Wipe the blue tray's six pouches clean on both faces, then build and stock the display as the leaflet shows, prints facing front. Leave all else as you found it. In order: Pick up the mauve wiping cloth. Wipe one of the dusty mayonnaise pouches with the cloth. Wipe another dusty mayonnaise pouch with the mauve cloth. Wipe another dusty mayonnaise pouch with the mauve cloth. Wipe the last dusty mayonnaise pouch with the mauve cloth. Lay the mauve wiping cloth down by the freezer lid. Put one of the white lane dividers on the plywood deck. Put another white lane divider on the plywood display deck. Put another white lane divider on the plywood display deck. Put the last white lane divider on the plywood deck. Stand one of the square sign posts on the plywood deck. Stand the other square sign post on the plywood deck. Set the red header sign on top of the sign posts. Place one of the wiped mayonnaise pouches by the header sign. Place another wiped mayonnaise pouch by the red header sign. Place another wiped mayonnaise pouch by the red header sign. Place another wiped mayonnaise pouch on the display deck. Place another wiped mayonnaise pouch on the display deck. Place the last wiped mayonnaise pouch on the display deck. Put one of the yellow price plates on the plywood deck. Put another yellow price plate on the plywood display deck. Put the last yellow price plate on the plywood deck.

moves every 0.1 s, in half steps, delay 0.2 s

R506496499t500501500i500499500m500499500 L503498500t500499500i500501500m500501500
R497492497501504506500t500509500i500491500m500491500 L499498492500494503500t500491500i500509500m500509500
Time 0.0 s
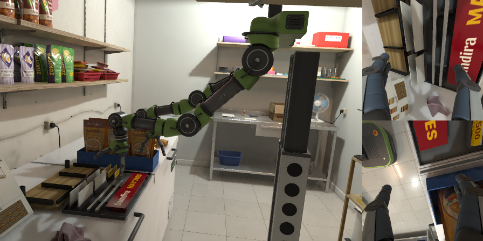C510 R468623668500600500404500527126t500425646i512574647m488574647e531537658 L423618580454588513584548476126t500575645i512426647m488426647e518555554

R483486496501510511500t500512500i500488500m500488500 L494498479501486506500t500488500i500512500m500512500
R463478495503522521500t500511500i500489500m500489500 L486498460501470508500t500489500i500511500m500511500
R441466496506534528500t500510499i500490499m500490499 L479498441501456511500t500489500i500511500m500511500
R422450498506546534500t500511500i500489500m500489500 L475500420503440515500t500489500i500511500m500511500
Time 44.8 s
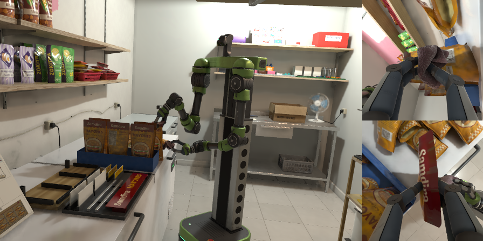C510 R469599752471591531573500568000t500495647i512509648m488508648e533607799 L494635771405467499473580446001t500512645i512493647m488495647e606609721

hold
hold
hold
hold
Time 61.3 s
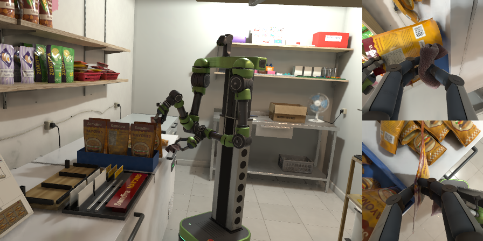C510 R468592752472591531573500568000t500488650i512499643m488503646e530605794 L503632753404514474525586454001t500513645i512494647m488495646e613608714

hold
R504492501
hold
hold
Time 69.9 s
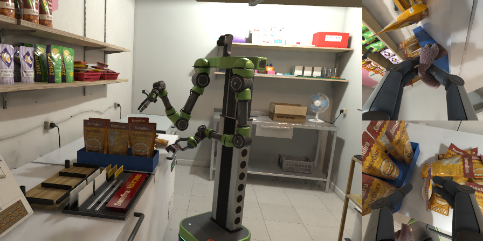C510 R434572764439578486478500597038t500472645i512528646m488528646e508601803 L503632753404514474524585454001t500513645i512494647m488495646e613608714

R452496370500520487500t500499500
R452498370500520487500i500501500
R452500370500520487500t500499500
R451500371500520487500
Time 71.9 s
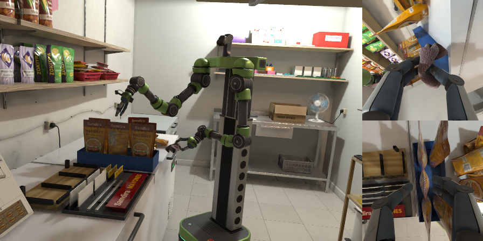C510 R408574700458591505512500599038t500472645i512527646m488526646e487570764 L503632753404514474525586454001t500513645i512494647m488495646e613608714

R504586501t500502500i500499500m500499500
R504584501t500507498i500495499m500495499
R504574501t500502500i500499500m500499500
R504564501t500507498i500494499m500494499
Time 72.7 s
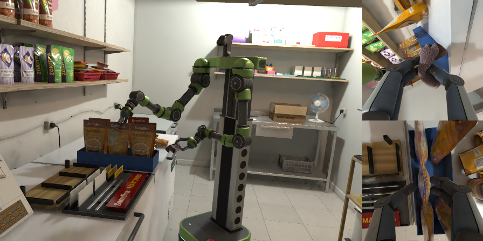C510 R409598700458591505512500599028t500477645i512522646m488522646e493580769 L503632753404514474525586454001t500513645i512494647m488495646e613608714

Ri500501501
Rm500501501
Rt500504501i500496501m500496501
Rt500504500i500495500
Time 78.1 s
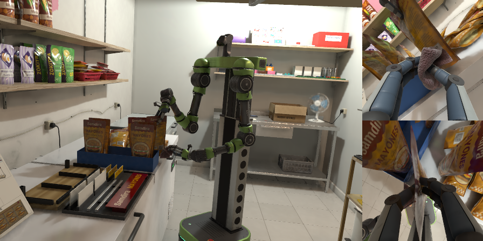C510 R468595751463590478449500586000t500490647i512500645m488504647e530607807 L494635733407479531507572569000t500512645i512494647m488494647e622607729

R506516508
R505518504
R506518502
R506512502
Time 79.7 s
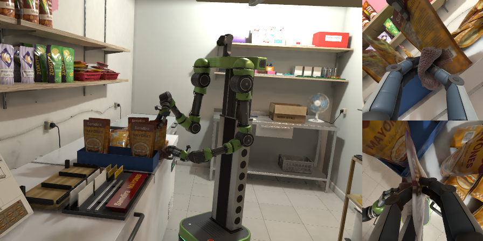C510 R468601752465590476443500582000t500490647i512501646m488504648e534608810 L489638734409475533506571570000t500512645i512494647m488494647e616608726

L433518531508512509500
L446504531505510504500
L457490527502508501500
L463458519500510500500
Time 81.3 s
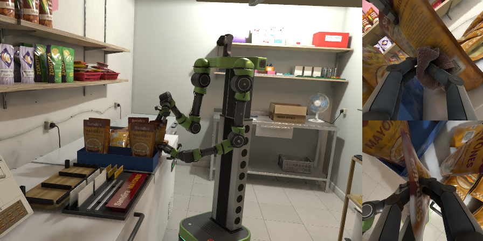C510 R468601753465591476443500582000t500491647i512500645m488504648e534608810 L476639745412467534503568574000t500511645i512494647m488494647e602609723

L476424485500518500500
L486380499500508500500
L497366513500498500500
L514394524500488500500
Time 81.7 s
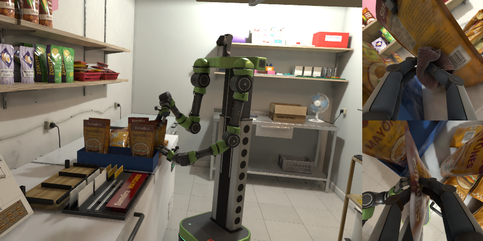C510 R468601753465591476443500582000t500491647i512500645m488504648e534608810 L471632743416467542510568573000t500511645i512494647m488494647e596608721

L526440529500482500500
L532508524502480501500
L531568515502484501500
L522614505
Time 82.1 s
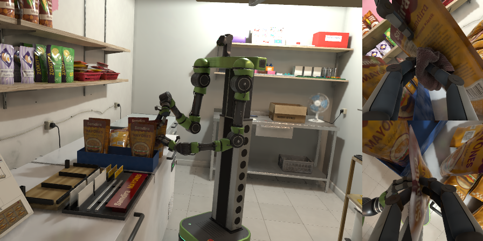C510 R468601753465591476443500582000t500491647i512501646m488504648e535608810 L474620746412468535505568573000t500511645i512494647m488494647e606609723

L508632494501502498500
L489606485500512500500
L477558478500518500500
L472484480500520500500
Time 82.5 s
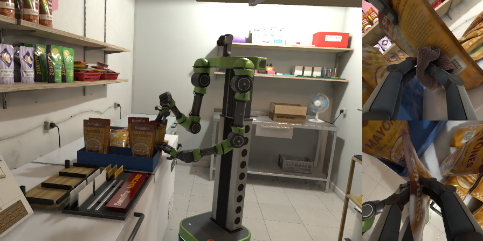C510 R468601753465591476443500582000t500491647i512501645m488504648e534608810 L475639746412467534504568574000t500511645i512494647m488494647e601609722

L476424485500516500500
L486380499500508500500
L498368512500498500500
L514394524500488500500
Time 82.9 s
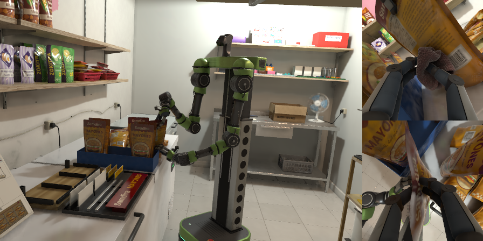C510 R468601753465591476443500582000t500491647i512501645m488504648e534608810 L471632743416467542510568573000t500511645i512494647m488494647e596608721

L526440529500482500500
L529508524502480501500
L530568517502484501500
L519616505503492500500
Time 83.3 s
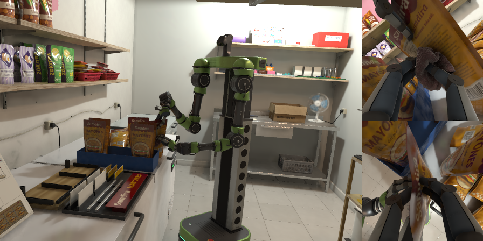C510 R468601753465591476443500582000t500491647i512501646m488505648e535608810 L473620746412468535505568573000t500511645i512494647m488494647e606609723

L508634494501502498500
L490606484500512500500
L478560479500518500500
L475486480500518500500
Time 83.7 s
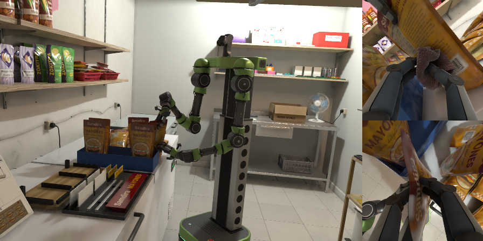C510 R468601753465591476443500582000t500491647i512501645m488504648e534608810 L475639746412467535504568574000t500511645i512494647m488494647e601609722

L477426487500516500500
L486380499500508500500
L497368513500500500500
L512394523500488500500
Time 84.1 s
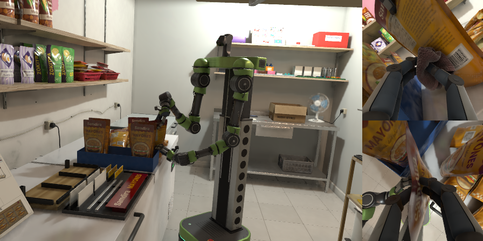C510 R468601753465591476443500582000t500491647i512501646m488504648e535608810 L471632743415467542510568573000t500511645i512494647m488494647e596608721

L524440528500482500500
L531508523502480501500
L529568516502484501500
L519616505502492501500
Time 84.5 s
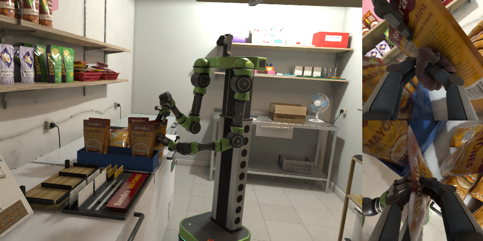C510 R468601753465591476443499582000t500491647i512501646m488505648e535608810 L474621747412468535504568573000t500511645i512494647m488494647e605609723

L507634495501502498500
L491606485500510500500
L480558481500518500500
L475486480500518500500
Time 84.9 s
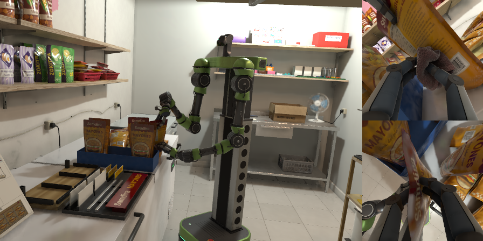C510 R468601753465591476443500582000t500491647i512501646m488505648e534608810 L474639746412467535504568573000t500511645i512494647m488494647e601609722

L477426487501516498500
L486382499
L497368513500500500500
L512394523500488500500
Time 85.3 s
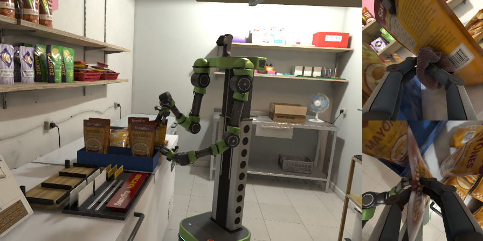C510 R468601753465591476443500582000t500491647i512501646m488505648e535608810 L470632744415468542511567573000t500511645i512494647m488494647e596608721

L524438528500482500500
L529508524502480501500
L529568516502484501500
L519616505502492501500
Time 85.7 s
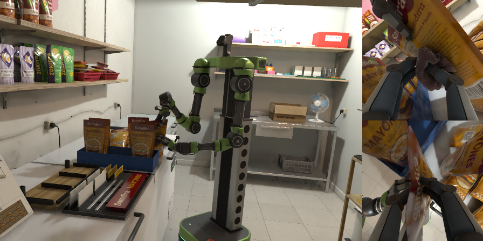C510 R468601753465591476443500582000t500492647i512502646m488505648e535608810 L473620747412468536505568573000t500511645i512494647m488494647e605609723

L508634494500500500500
L496606486500508500500
L491562482500510500500
L505520475
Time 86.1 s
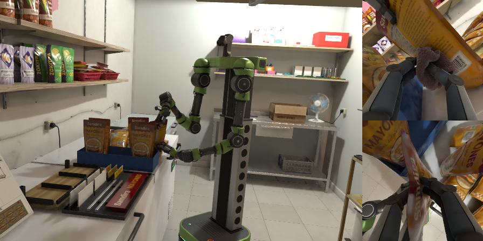C510 R468601753465591476443500582000t500492647i512502646m488505648e535608810 L474639747412467534503568574000t500511645i512494647m488494647e601609722

L527496468
L550482458500498497500
L566474451498496496500
L579470451495492491500
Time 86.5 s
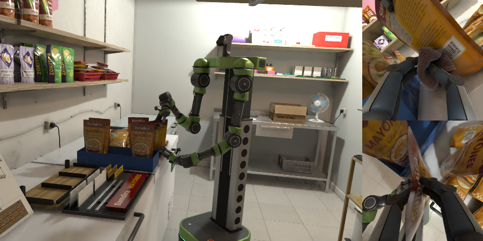C510 R468601753465591476443500582000t500492647i512502646m488505648e535608810 L478641741412468536506568573000t500511645i512494647m488494647e601609722

L582470457490490487500
L576474467489490485500
L560478477492490488500
L537486486495494493500
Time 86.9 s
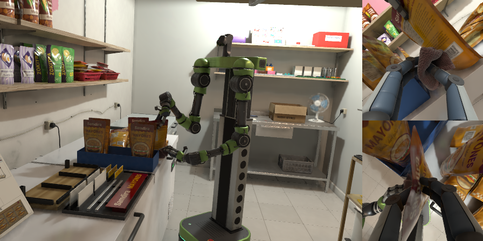C510 R468601753465590476443500582000t500492647i512502646m488505648e535608810 L489637734409476534507571570000t500511645i512494647m488494647e617608727

L518492494
hold
hold
hold
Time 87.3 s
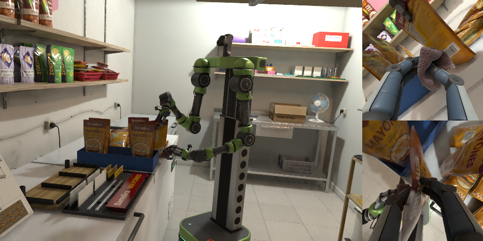C510 R468601753465590476443500582000t500492647i512502646m488504648e535608810 L494635732407479532508572569000t500511645i512494647m488494647e622607729

hold
hold
hold
hold
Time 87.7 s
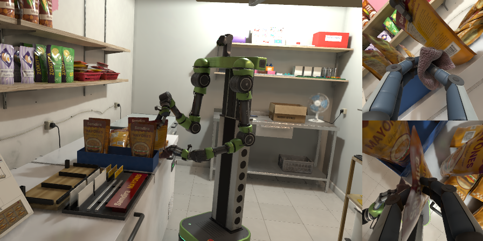C510 R468601753465590476443500582000t500492647i512502646m488504648e535608810 L494635732408479532507572569000t500511645i512494647m488494647e622607729

R503486500 L507498511488496498500
R503478500 L515496523476492498500
R504470501500506500500 L525494536461486497500
R506466499500512500500 L530492545451484496500
R506464499500524500500 L533490548444482495500
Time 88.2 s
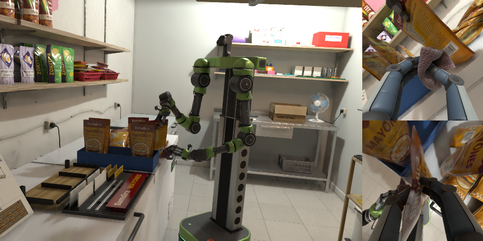C510 R468600753465591476443500582000t500492647i512502646m488505648e533608810 L495635734406483531506577563000t500512645i512494647m488494647e627606729

R506466499498534499500 L532488550441480496500
R506474499498542499500 L527488546443480500500
R504482501500546500500 L522488546448482504500
R503488500500548500500 L514490546452484507500
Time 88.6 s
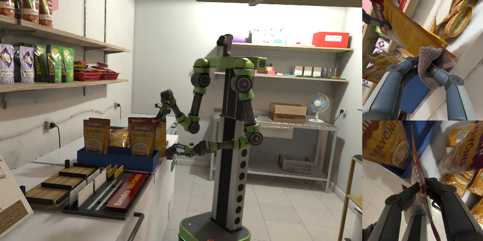C510 R469595752462591482458500591000t500492647i512502646m488505648e532608808 L500635743403496523504594532000t500512645i512493647m488495647e638602722

R504490498499550502500 L506492546455484510500
R504490498499550502500 L500496547456482513500
R504492498499556502500 L493498549453480519500
R504492498500560500500 L487500554451478525500
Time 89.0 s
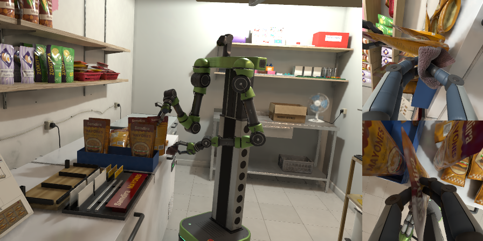C510 R468594752459591493482500598000t500492647i512502646m488505648e534608808 L501634750401497517499600510000t500512645i512493647m488495647e636602710

R504492498500564500500 L480498559449476530500
R504490498499566502500 L476498563449476533500
R503492500499568502500 L476498563449476533500
R503492497499568502500 L478500565450478532500
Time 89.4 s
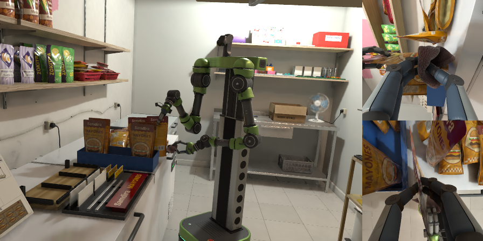C510 R468594752459591507516499599000t500491647i512501645m488505648e534608806 L499635759401488507487597481000t500511645i512493647m488495647e622606709

R503490497499564502500 L483500556457480527500
R503490497499560502500i500489495 L486500545465484520500
R504490498499550502500 L493498528477490512500
R504492498502542501500
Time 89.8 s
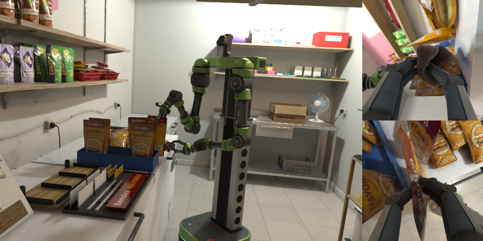C510 R468594752464591522552500585000t500491647i512500645m488504648e532607800 L495635768404472500475585454000t500511645i512493647m488495647e608608718

R504492498502530501500
R504494498502522501500
R503502500
R503514500
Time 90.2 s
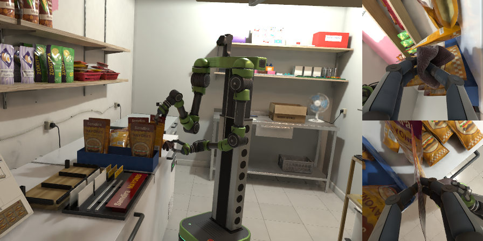C510 R468594752470591530570500571000t500491647i512500645m488504648e531606796 L494635771405468499473581447000t500511645i512493647m488495647e606609721

R504524501
R504528501
R504520501 L502500501499500502500
hold
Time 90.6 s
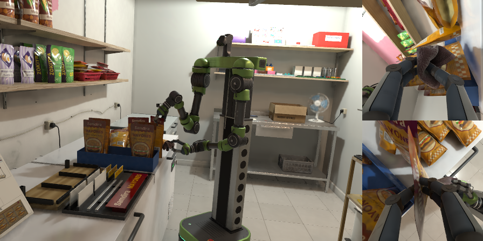C510 R468598752471590532573499568000t500491647i512500645m488504648e533607799 L494635771405468499473581447000t500511645i512493647m488495647e606609721

hold
L503498500
hold
hold
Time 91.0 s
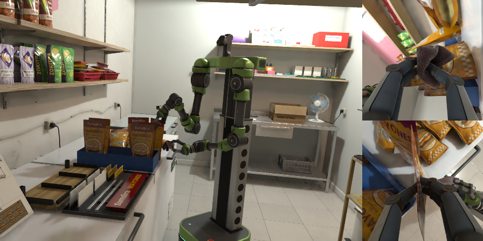C510 R468600752471590531573499568000t500491647i512500645m488504648e533607800 L494635771405468499473580447000t500511645i512493647m488495647e606609721

hold
hold
hold
hold
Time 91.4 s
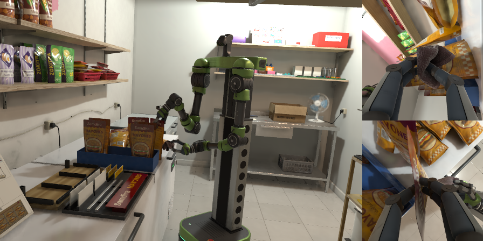C510 R468600752471591531573499568000t500491647i512500645m488504648e533607800 L494635771405468499473580447000t500511645i512493647m488495647e606609721

hold
hold
R504496498 L485508496
R504498498 L465518489500498500500
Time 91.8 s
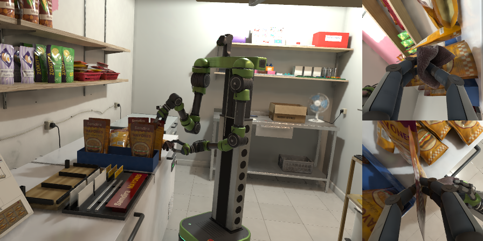C510 R468600752471591531573499568000t500490648i512500645m488504648e533607800 L494635771405468499473580447000t500511645i512493647m488495647e606609721

L440530482500496500500
L427536476
L431528467
L445516460
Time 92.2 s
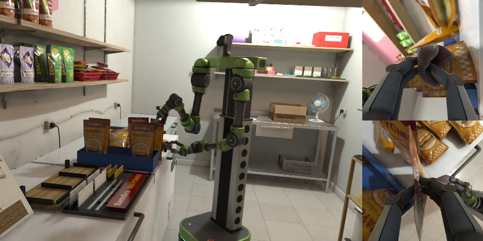C510 R468601752471590531573500568000t500491647i512501645m488504648e534607800 L486639768406467498473580447000t500511645i512493647m488495647e601609725

L463502457
L477490455
L489458460500502500500
L495426465500504500500
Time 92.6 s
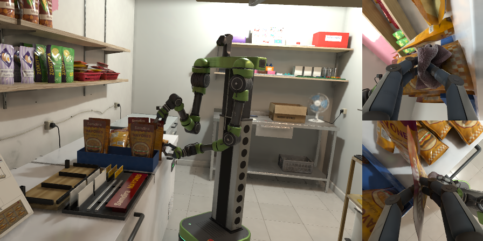C510 R468601752471591531573500568000t500490648i512501646m488504648e534607800 L477641762405468498474580447000t500511645i512493647m488495647e599608727

L493388476
L486374489499500502500
L478396505499496502500
L473442517499492502500
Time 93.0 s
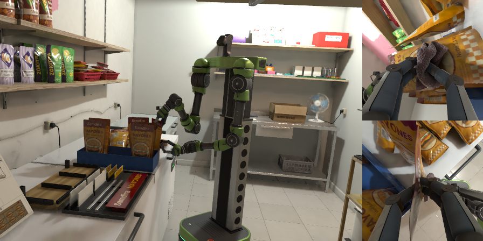C510 R468601752471591531573500568000t500490647i512501646m488504647e534607800 L476629757405468499473581447000t500511645i512493647m488495647e605609723

L477510525
L484572526500494500500
L496616517
L509632505500500500500
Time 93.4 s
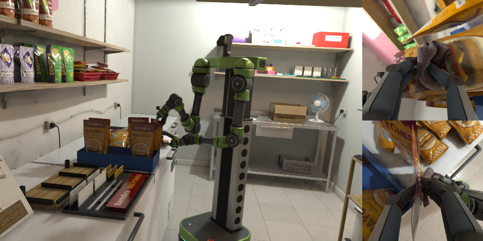C510 R468601752471590531573500568000t500491647i512502646m488504647e534607800 L472621759405468496475580446000t500511645i512493647m488495647e600609726

L522606489500504500500
L529560480500506500500
L529490474498506499500
L522432474498506499500
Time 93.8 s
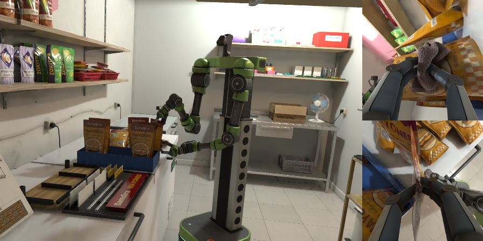C510 R468601752471591531573500568000t500491647i512502646m488504648e534607800 L473640760406467496474580446000t500511645i512493647m488494647e597608728

L507384482500502500500
L492368491
L479394506500496500500
L475442518500494500500
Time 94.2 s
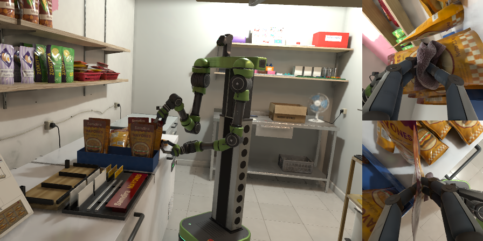C510 R468601752471590531573500568000t500491647i512502646m488504648e534607800 L476629757405468499473580447000t500511645i512493647m488495647e604609723

L477512525499492502500
L485572524
R504494501 L497616516
L512632505500500500500
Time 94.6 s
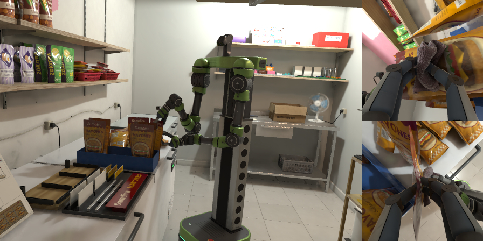C510 R468601752471590531573500568000t500491647i512502646m488504648e534607800 L472621759405468496475580446000t500511645i512493647m488494647e599609726

L523606491500504500500
L528560482500506500500
L526492475500506500500
L520432475501506498500
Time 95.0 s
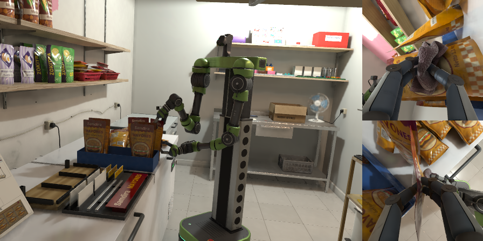C510 R468601752471590531573500568000t500491647i512502646m488504648e534607800 L473639760406467496474580446000t500511645i512493647m488494647e596608728

L507386482
L492370491500500500500
L481394505499496502500
L475440518499494502500
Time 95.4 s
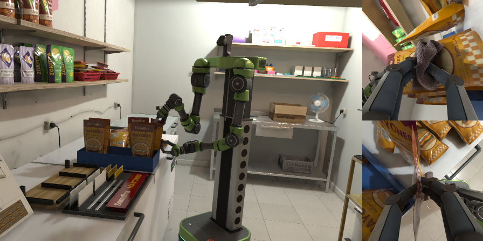C510 R468601752471590531573500568000t500491647i512502646m488504648e534607800 L475626756405468499473581447000t500511645i512493647m488495647e604609723

L477510525499494502500
L485572524499494502500
L499616514
L512632505500500500500
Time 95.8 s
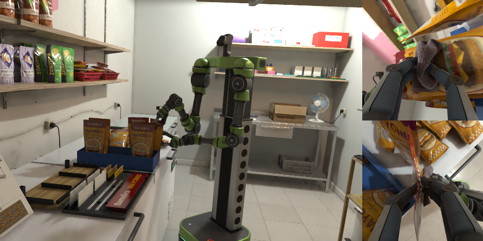C510 R468601752471590531573500568000t500491647i512502646m488504648e534607800 L471623759406467496475580446000t500511645i512493647m488494647e600609726

L522606492500504500500
L525560482500506500500
L525492476498506499500
L519432477500506497500
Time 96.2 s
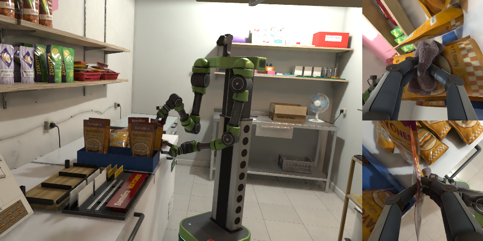C510 R468601752471590531573500568000t500491647i512502646m488504648e534607800 L473640759406467497474580447000t500511645i512493647m488494647e596608728

L504384485
L491368492500500500500
L479394506499496502500
L476440517499494502500
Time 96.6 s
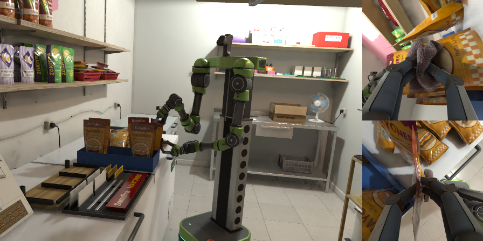C510 R468601752471590531573500568000t500491647i512502646m488504648e534607800 L475629756405468499474581447000t500511645i512493647m488495647e604609723

L478510523499494502500
L487570525499494502500
L499616517
L510632503500500500500
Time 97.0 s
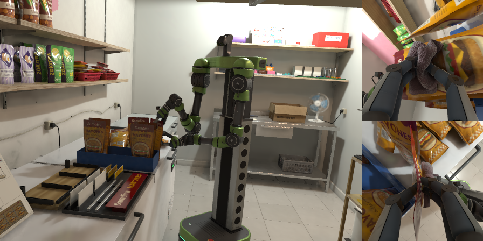C510 R468601752471590531573500568000t500491647i512502646m488504648e534607800 L471621758405468496475580446000t500511645i512493647m488494647e600609726

L520606491500504500500
L525560482500506500500
L525490479500506500500
L518432478500506500500
